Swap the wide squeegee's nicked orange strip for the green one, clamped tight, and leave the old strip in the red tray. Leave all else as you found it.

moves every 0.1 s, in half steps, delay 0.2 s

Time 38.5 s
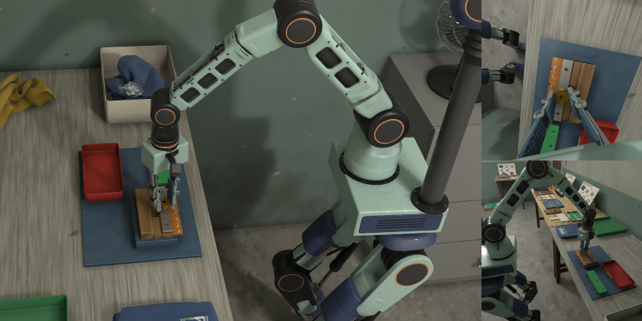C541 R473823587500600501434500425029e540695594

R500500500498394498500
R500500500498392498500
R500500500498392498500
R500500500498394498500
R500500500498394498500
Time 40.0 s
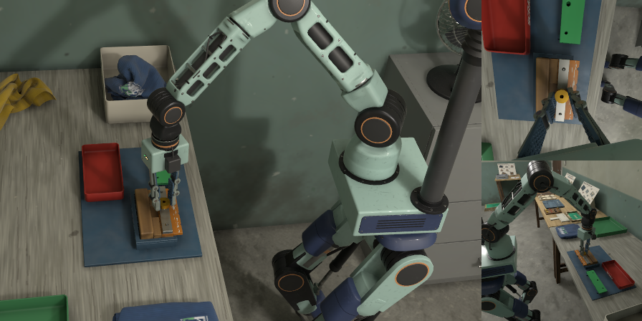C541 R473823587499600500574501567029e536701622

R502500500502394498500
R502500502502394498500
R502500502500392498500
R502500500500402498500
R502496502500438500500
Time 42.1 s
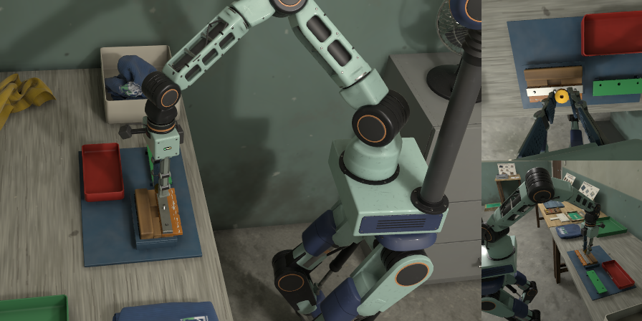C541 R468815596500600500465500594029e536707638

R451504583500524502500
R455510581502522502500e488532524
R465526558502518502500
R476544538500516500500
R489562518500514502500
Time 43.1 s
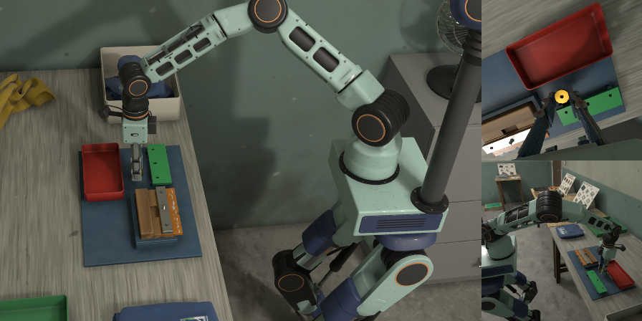C541 R453833622500600500496500600029e528723644

hold
hold
hold
hold
hold
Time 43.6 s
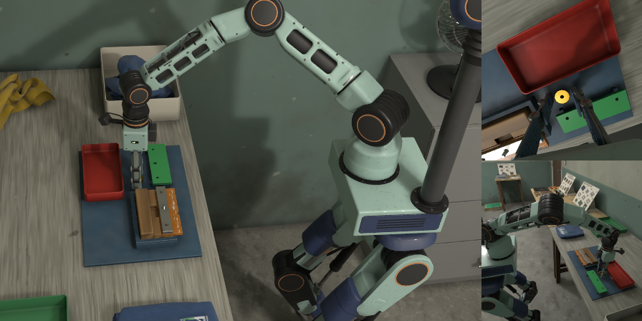C541 R453836622500600500496500600044e527724644

R500490500
R500478500
R500466500
R500458500500504500488
R500440500500526500500
R503428495500552500500
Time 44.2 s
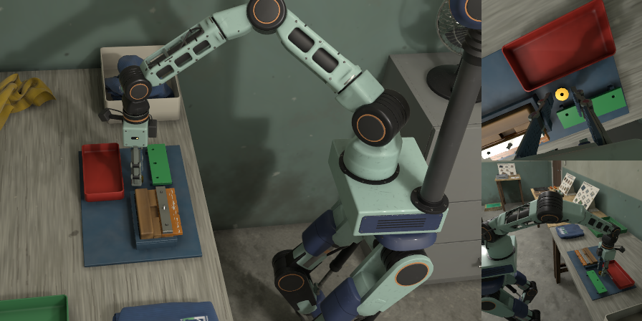C541 R453830622500600500497500600044e529720644

R513430480500562500500
R522446462500562500500
R535470440500568498500
R545488419500576498500
R552496408500584500500
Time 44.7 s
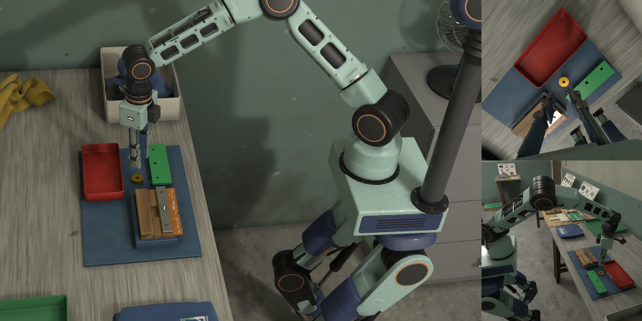C541 R458814614500600500551500586032e535707636

R552498410502584500500
R549504417500578500500e514470447
R543510428500568500500
R529514453500546498500
R514516473500524498500
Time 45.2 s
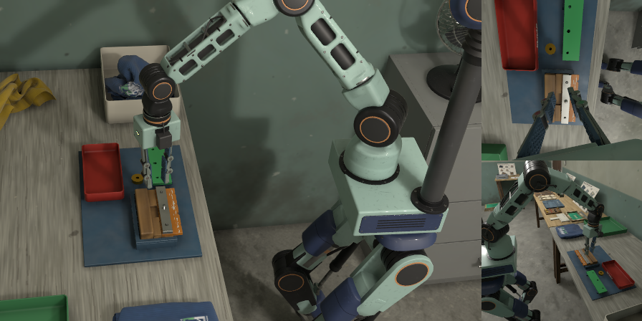C541 R471814591499600500595501530032e540696621

R505514491
hold
R500500500
hold
hold
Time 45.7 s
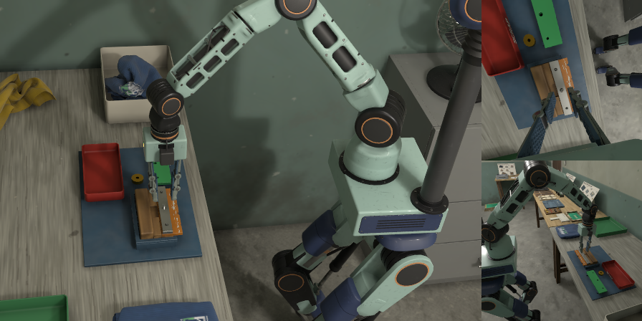C541 R473817587500600500598500520032e539697618

R500514498
R500530498
R500542498500502500500
R500542500
R500532500
R500518500
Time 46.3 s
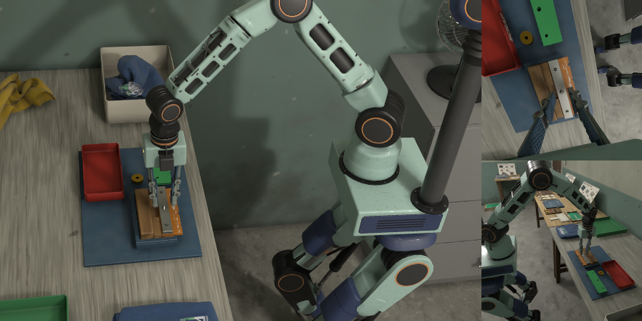C541 R473824587500600500598500519032e535700618

hold
hold
R500500500500500500483
hold
hold
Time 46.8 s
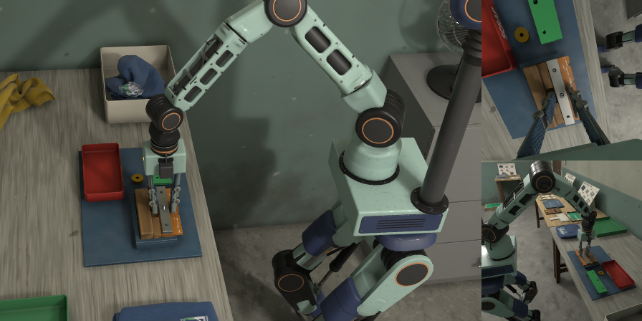C541 R473827587500600500598500519031e534701618

hold
hold
hold
hold
hold
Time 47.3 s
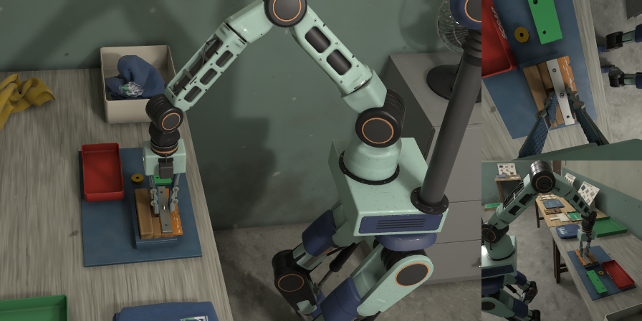C541 R473827587500600500598500519023e534701618

R500490500
R500480500
R500468500
R498462500
R485464494
R466470489
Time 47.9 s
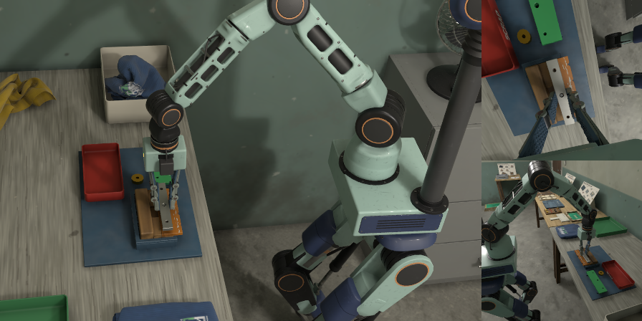C541 R473822587500600500598500519023e537698618

R436482480
R413492474
R404502469
R406506469
R425520476
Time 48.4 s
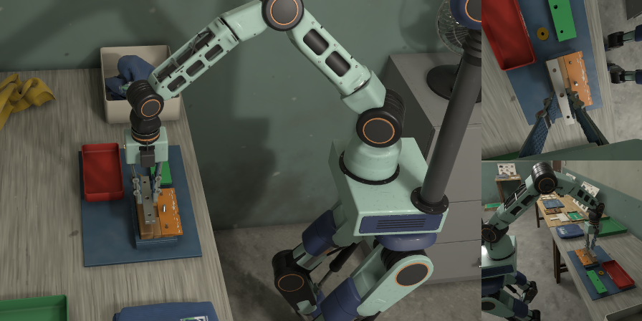C541 R458816582501600500598499519023e527708614

R449536484
R472556492
R489568498
R498564500
R500548500
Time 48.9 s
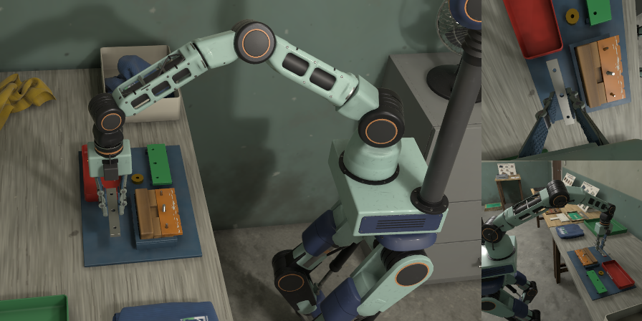C541 R443826577501600500598499519023e517723608

R500528500
R500516500500498502515
hold
R502502500500500500500
hold
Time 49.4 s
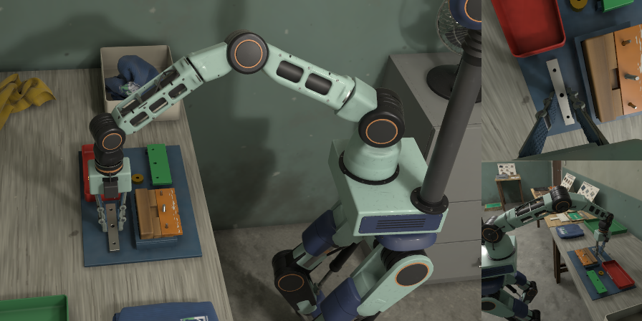C541 R443836577500600500598500519034e516727608

hold
hold
R500492500
R500484500
R500476500
R500470500500500500518
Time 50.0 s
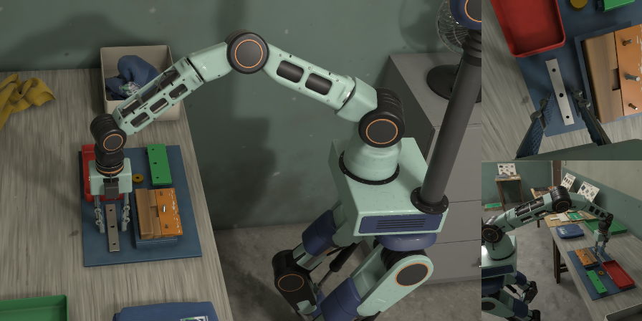C541 R443834577500600500598500519039e516726608

R500452500
R502436502
R515432506
R534442511
R558462517e539442530
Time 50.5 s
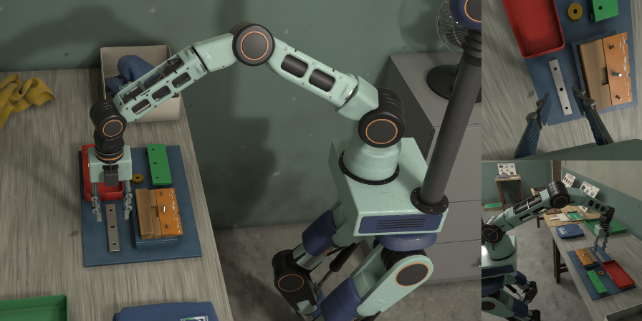C541 R444822577499600500598501519056e520718609

R577482524
R590494528
R592498527
R585504526
R573512522
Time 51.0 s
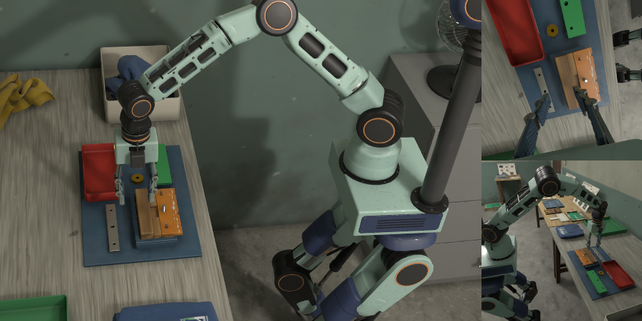C541 R465815584499600500598501519056e534701617

R547516513
R523518506
hold
R502504502
R500500500
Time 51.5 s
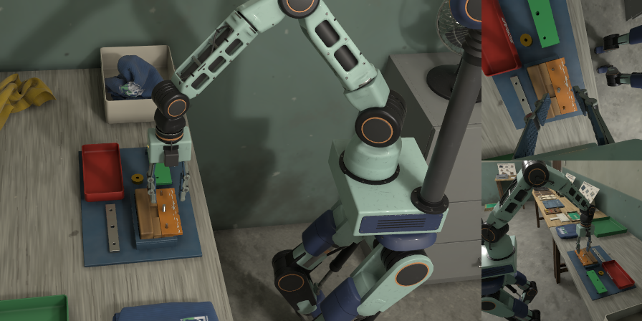C541 R476819587499600500598501519056e540696618

hold
hold
hold
R500514500
R500530500
R500540500
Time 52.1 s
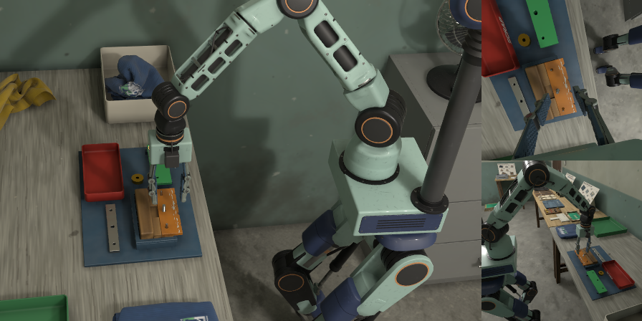C541 R476821587500600500598500519057e539696618

R500542500
R500530500
R500516500
R500506500
hold
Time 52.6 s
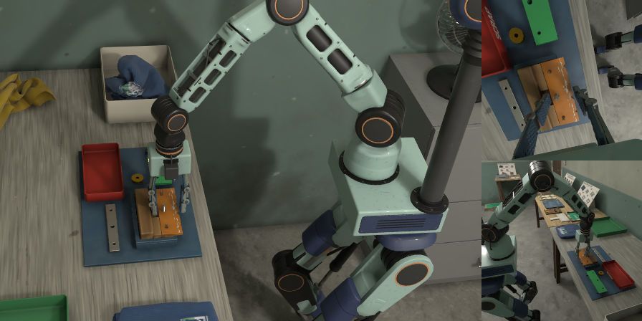C541 R476829587500600500598500519056e535700618

hold
R500500500500500500485
hold
hold
hold
hold
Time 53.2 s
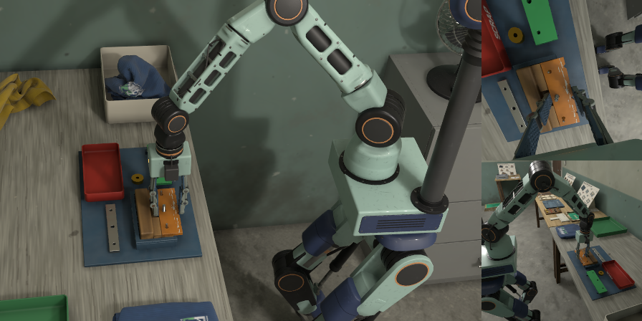C541 R476829587500600500598500519049e535700618

hold
R500498500500500500490
hold
hold
hold
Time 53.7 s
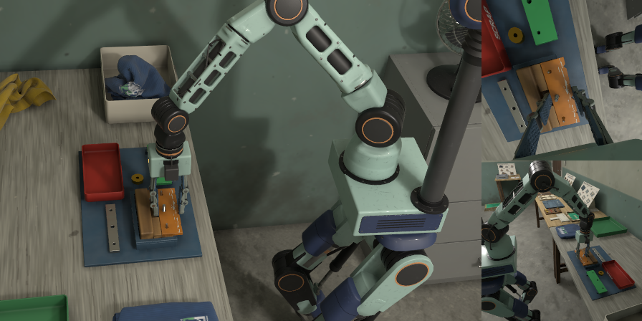C541 R476829587500600500598500519049e535700618

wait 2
R500494500
R500488500
R500480500
R500474500
R500466500
R498462502
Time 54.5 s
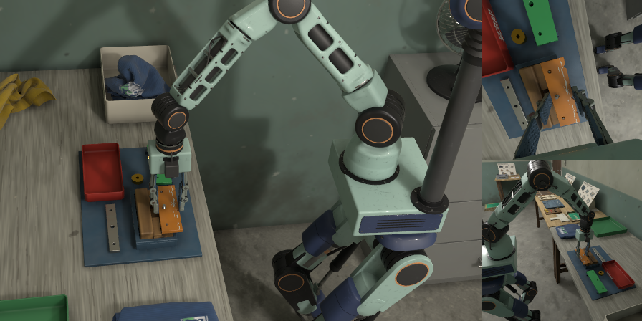C541 R476825587500600500598500519049e537698618

R487464510
R471472523
R448484543
R429492560
R420498568
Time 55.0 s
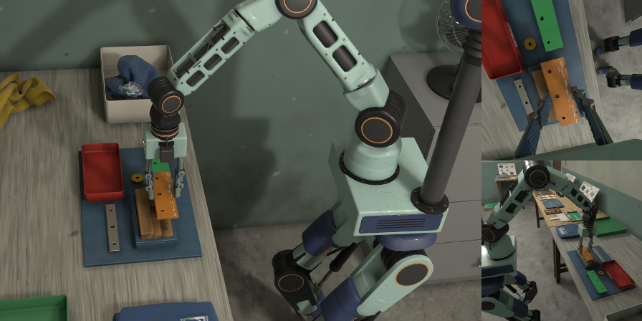C541 R468816594500600500598500519049e538698620

R418500568500502500500
R418500566
R418502566500500502500
R420500566
R420500566
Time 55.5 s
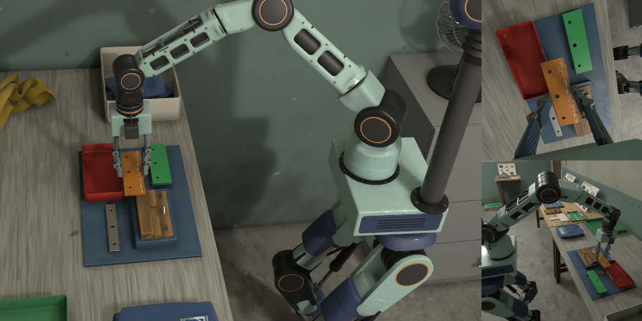C541 R445816613501600500598499518049e527713627

R427510559
R439520549
R462524529
R484522513
R495512505
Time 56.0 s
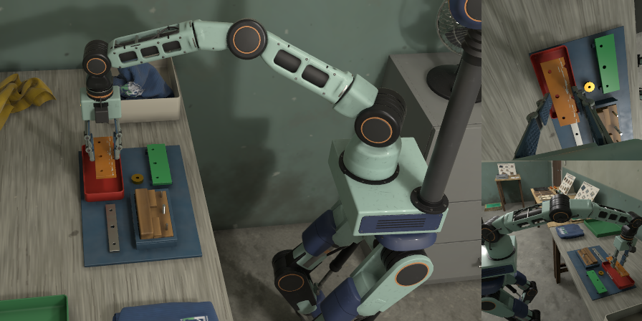C541 R431820625501600499598499518049e516733627

hold
hold
hold
hold
R500508500
R500520500
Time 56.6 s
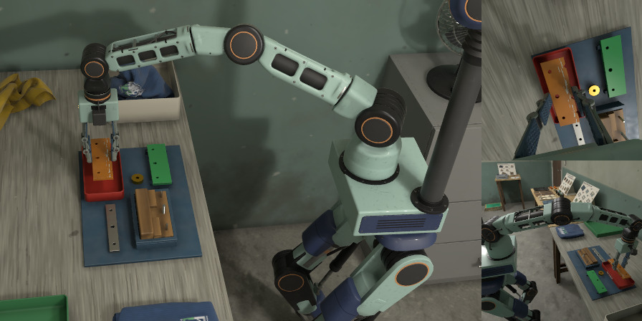C541 R430822625500600500598500518049e516733627

R498536502
R498546502
R500546500
R500536500
R500522500
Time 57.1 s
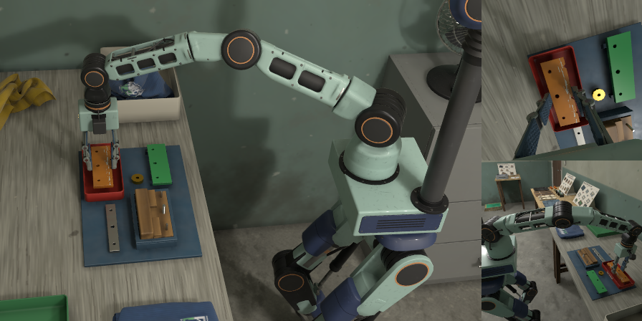C541 R430832626500600500598500518049e515738627

R500514500500500500510
R500506500500500500505
hold
hold
hold
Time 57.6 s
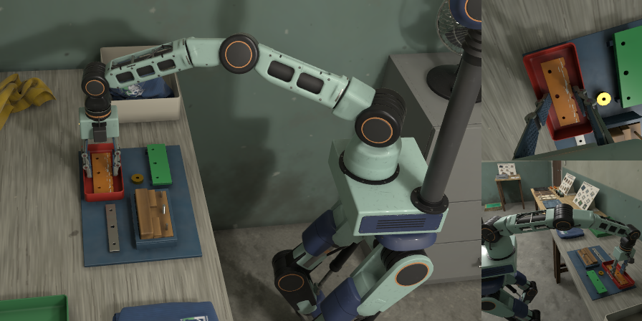C541 R430835626500600500598500518054e514740627

hold
R500494500
R500486500
R500478500
R500472500
R500468500
R502462500500500500508
R513454504
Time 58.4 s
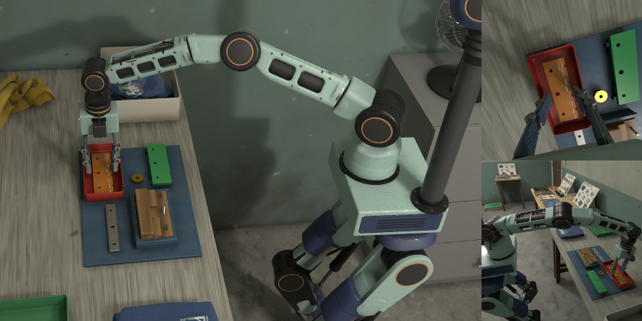C541 R430830626500600500598500518054e515737627

R530452509
R558464517e545426539
R585480522e563414548
R600492530e570414543
R604498529
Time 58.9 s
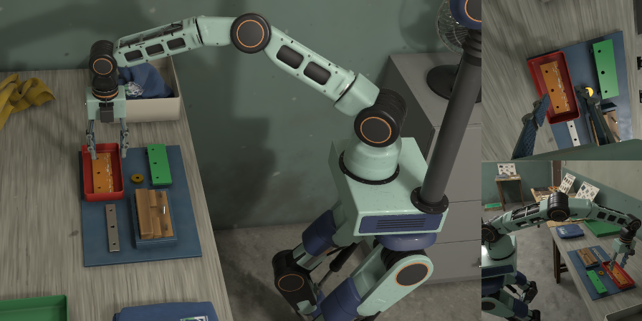C541 R441819629500600500598500518062e525720634

R600506526
R589510524498498498500
R561516516
R530518507
R511514502
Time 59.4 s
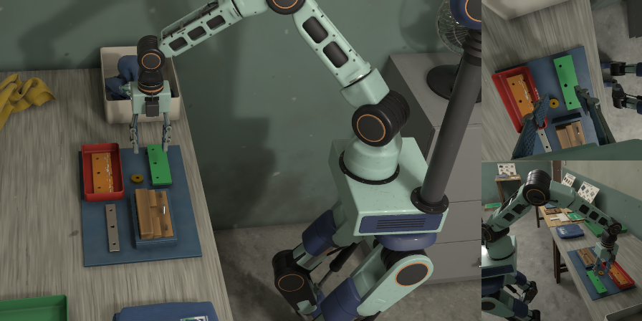C541 R465820636499600500598501519062e541704641

hold
hold
hold
hold
R498516500502500500497
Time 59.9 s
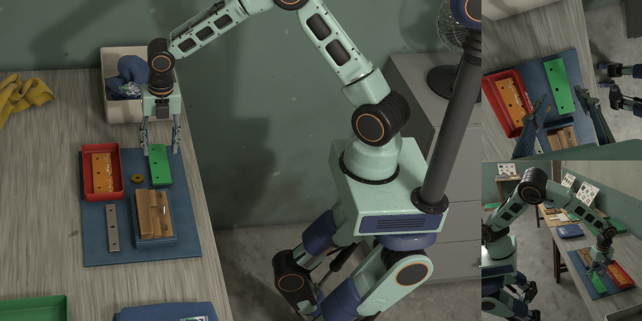C541 R467822636500600499598500519062e541704641

R496534501
R496544503500502498500
R498546502
R500532500
R502518500
